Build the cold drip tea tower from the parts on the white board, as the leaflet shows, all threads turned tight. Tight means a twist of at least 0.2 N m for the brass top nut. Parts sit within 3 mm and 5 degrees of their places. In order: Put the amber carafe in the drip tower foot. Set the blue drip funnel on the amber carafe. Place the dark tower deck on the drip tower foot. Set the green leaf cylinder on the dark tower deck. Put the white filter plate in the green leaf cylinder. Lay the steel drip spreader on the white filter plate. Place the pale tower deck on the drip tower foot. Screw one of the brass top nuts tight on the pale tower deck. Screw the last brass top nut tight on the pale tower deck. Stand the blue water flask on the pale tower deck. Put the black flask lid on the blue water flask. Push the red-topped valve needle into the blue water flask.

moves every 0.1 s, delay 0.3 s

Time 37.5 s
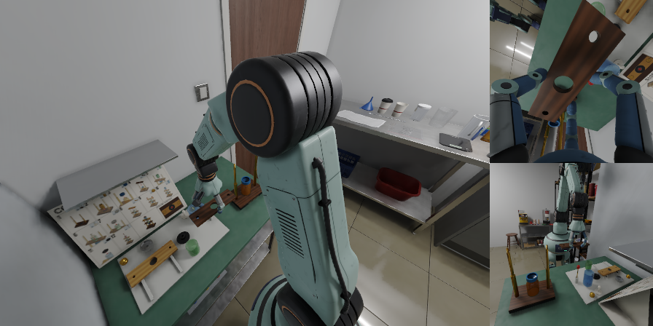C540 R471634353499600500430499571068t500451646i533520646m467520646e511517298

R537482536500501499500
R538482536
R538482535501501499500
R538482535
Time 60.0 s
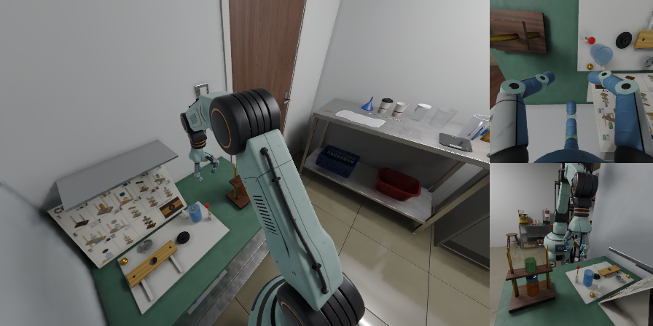C540 R450633384501600500404501472059t500462647i533519647m468519647e494536319

R466537483500495501500
R466536483500495501500
R469534485500496501500
R475532488500497500500
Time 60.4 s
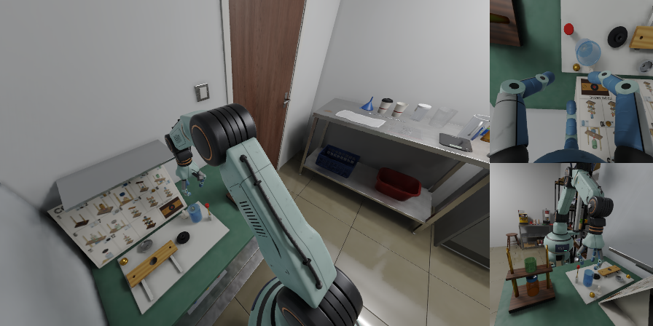C540 R435649377501600500406501465059t500462647i533519647m468519647e483545321

R484525492500498500500
R492516496
R497508499
R499504499
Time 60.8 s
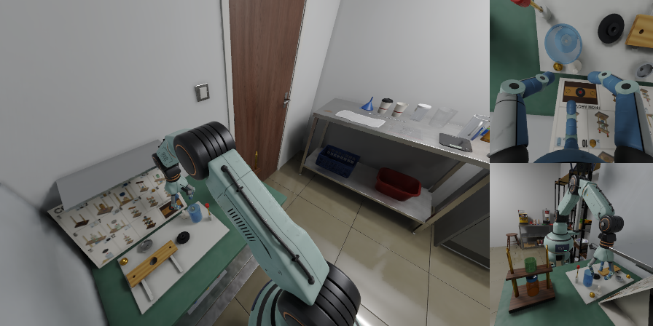C540 R423663371501600500409501460059t500462647i533519647m468519647e475554322

R500502499
R500501500
hold
hold
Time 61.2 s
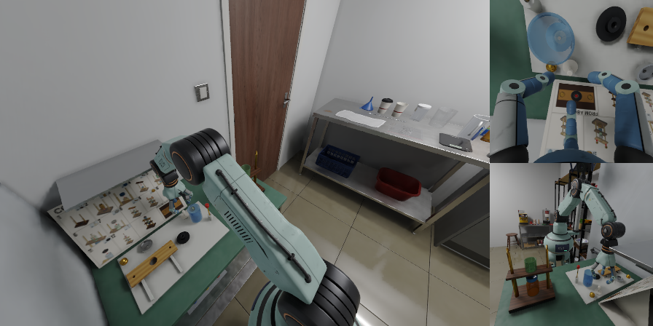C540 R421667370500600500409500459059t500462647i533519647m468519647e474556322

Rt500505500i496498500m504498500
Rt500512500i490494500m510494500
Rt500512500i490494500m510494500
Rt500511500i489494500m510494500
Rt500503499i496498499m504498499
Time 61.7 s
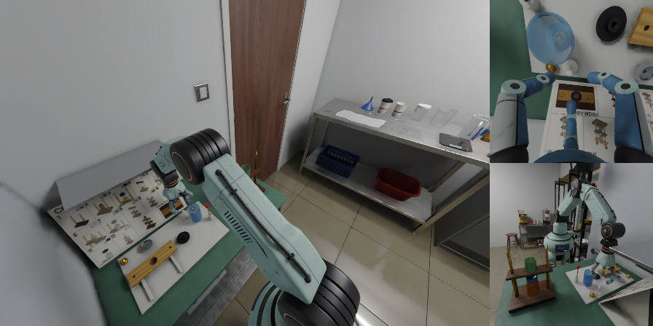C540 R421667371500600500409500459050t500468647i529517647m471517647e474556322

Rt500503500i497498500m503499500
Rt500502499i497498499m503498499
Rt500506498i493496497m507496497
Rt500501500i499499500m501499500
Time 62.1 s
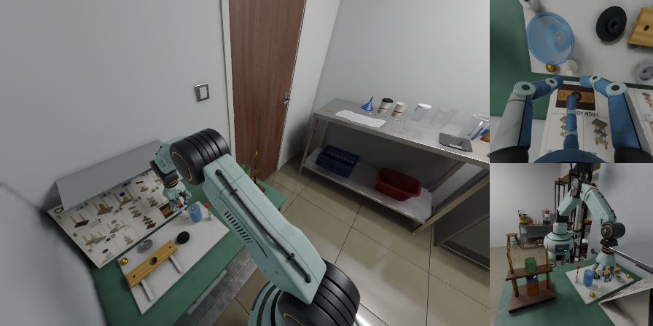C540 R421667371500600500409500459031t500477646i520512646m480512646e474556322

Rt500502500i497498499m503498499
R500502500t500498501i501501501m499501501
R501509502t500503499i496498499m504498499
R501517504t500499501i502501502m498501502
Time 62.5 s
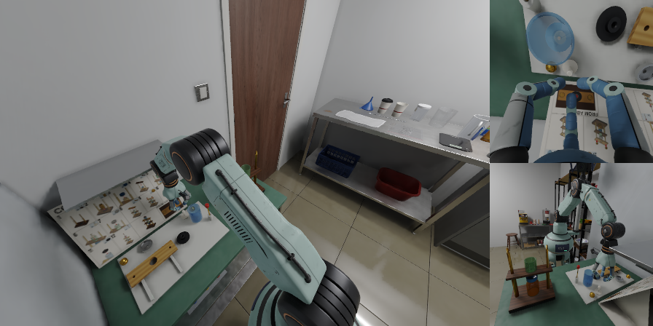C540 R421667371500600500409500459023t500480646i517509645m483510645e474556322

R501524503
R500526501t500498501i503502501
R500522500
R500514500
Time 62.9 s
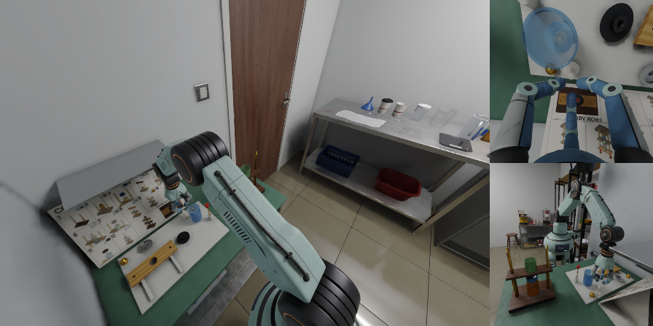C540 R421674371500600500409500459023t500480646i517510647m483510646e472560324

R500508500
R500504501
hold
R500500500
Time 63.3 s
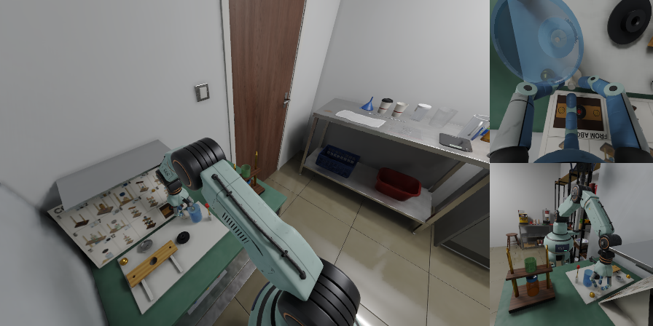C540 R421681372500600500409500459026t500479647i518511646m482510647e471564325

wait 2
Rt500505500i496498500m505497500
hold
Rt500505500i496497500m505497499
Rt500505500i496497500m505497499
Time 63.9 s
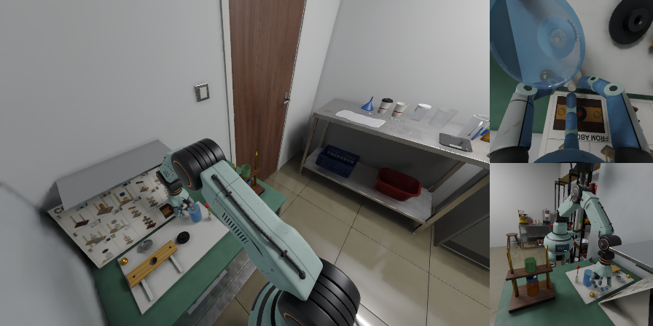C540 R421681372500600500409500459024t500480647i517510647m483510647e471564325

Rt500505500i496497500m505497500
Rt500505500i496498500
Rt500502499i497499499m502499499
Rt500504497i493496496m507496495
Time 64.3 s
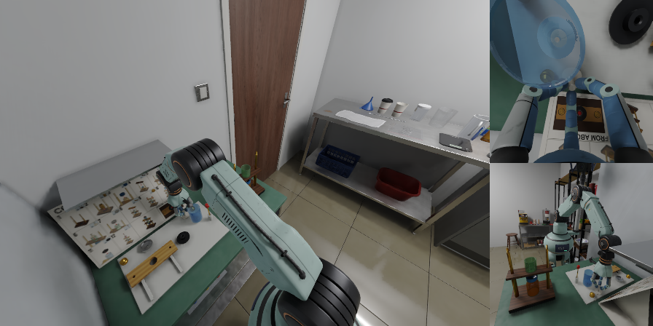C540 R421681372500600500409500459012t500487647i513507647m488507647e471564325

R500500500t500506496i491495494m509495494
R500490500i492495495
R500478500
R500465500
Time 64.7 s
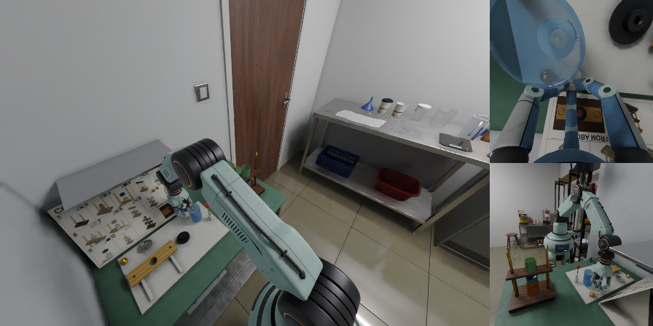C540 R421681372500600500409500459010t500488646i512507646m489506646e471564325

R501455500
R501450500
R503448500
R510450501
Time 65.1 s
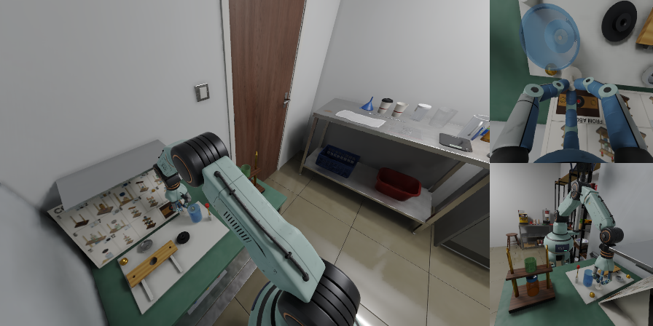C540 R421667372500600500409500459009t500488646i512507646m489506646e474556322

R519454503499501500500
R530461505499502500500
R539470507500502500500
R545479508500503500500
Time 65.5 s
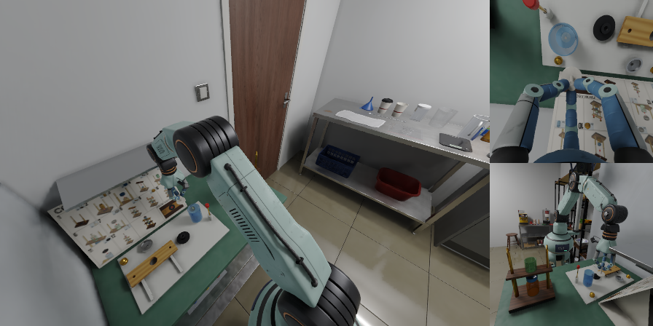C540 R426645372500600500408500460009t500488646i512507646m489506646e482544318

R549487508500503499500
R551491509500503499500
R551492509500503500500
R551492509500503500500
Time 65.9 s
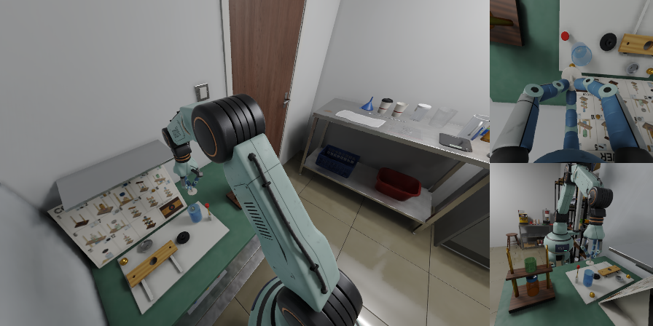C540 R445635375499600500407499464009t500488646i512507646m489506646e493533315

R550492509500503499500
R550492509500503499500
R551492509500503499500
R552492508500503499500
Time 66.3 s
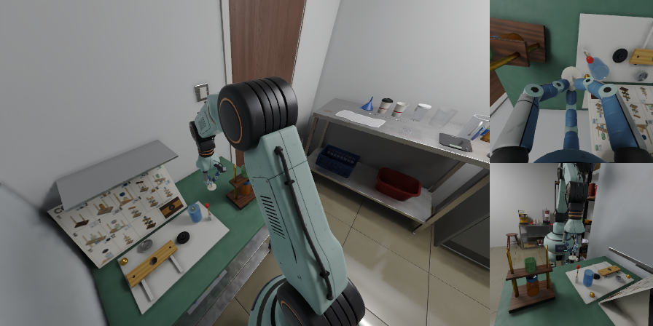C540 R467632378499600500405499468009t500488646i512507646m489506646e505526313

R551492508500503499500
R551492509500503499500
R550492509500503499500
R549492510500503499500
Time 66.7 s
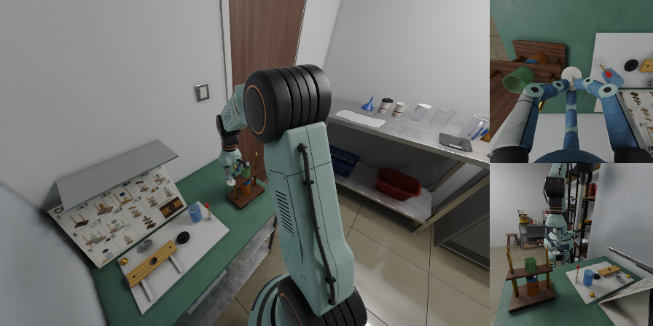C540 R490628382499600500404499472009t500488646i512507646m489506646e515522310

R544492511500503499500
R531493516500503499500
R514495522
R494498530500501500500
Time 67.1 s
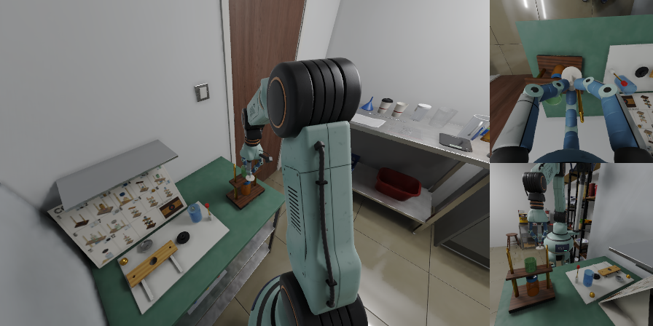C540 R511625386499600500403499477009t500488646i512507646m489506646e522521310

R478500534t500504498i495498497m506497497
R471502534
R472504530i494497497
R480507521t500505498i493496497m507496496
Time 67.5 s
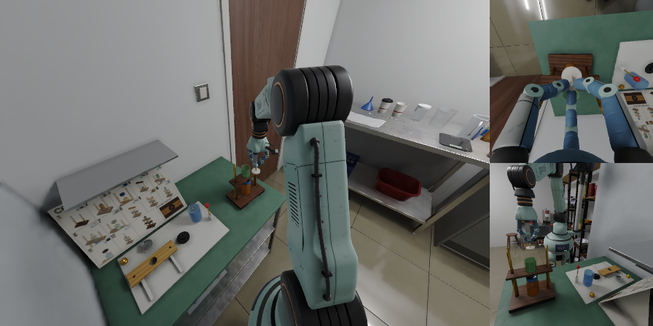C540 R510623398499600499402499479010t500488646i512507646m489506646e521526319

R490509511
R496506504i492496496m508496495
R499503501t500506497
hold
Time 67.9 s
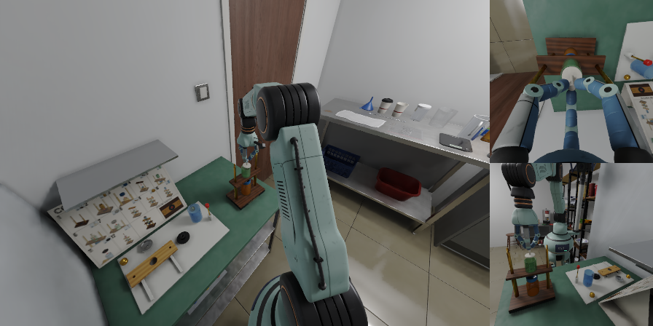C540 R502626407500600499402500479010t500488646i512507646m490506646e518534327

R500501500
hold
hold
R500500500
hold
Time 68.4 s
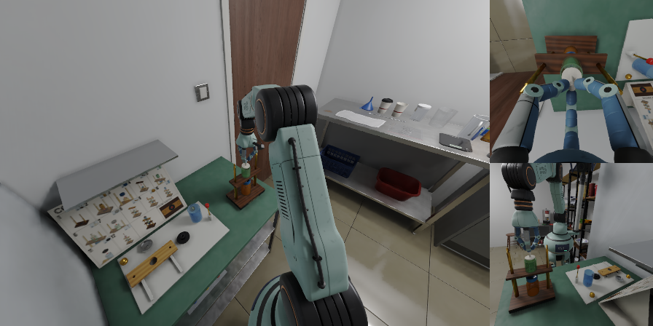C540 R502627408500600500402500479010t500488646i512507646m490506646e517534328

hold
R500501500
R501503500
R501506500
R500508500
R500509500
R500510500
R500513500
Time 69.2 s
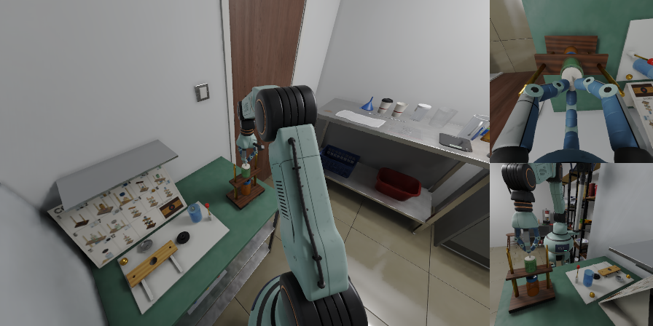C540 R502629408500600500402500479010t500488646i512507646m490506646e517535329

R500515500
R500514500
R500512500
R500509500
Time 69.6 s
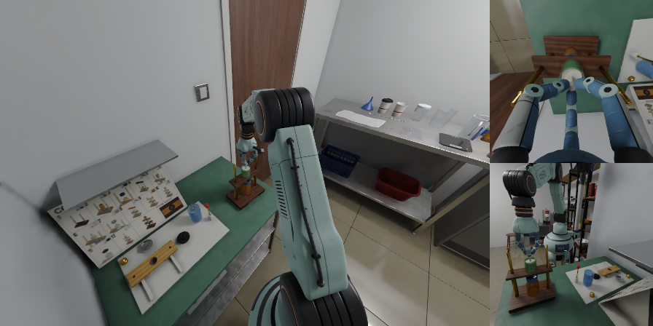C540 R502634408500600500402500479010t500488646i512507646m490506646e517536330

R500505500
R500502500
hold
hold
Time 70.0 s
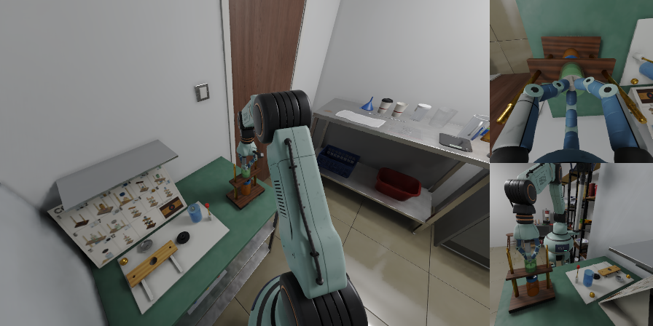C540 R502639408500600500402499479010t500488646i512507646m490506646e517538332

Rt500504498i494497497m506496497
Rt500501499i498499499m502499499
Rt500499500i501501500m499501500
Rt500497500i503502500m497502500
Rt500496500i503502500m497502500
